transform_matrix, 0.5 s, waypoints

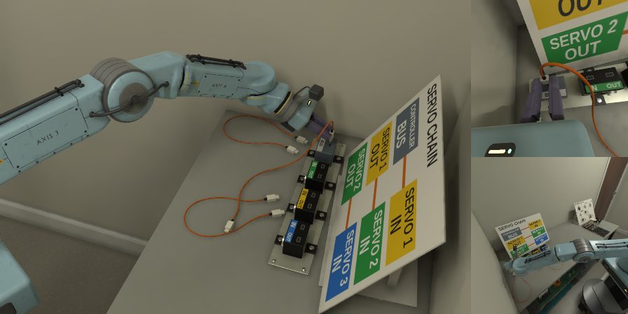R 847 -206 83, 40 -76 -50, -88 -47 0, 12. Camera 96 -732 855, 49 54 -69, 74 -68 -1
matrix: 0.231 -0.885 0.405 0.847 -0.445 -0.466 -0.765 -0.206 0.865 -0.004 -0.501 0.083; gripper: 0.012

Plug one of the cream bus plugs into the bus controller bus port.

matrix: 0.241 -0.881 0.408 0.848 -0.440 -0.474 -0.763 -0.208 0.865 0.004 -0.502 0.077; gripper: 0.000
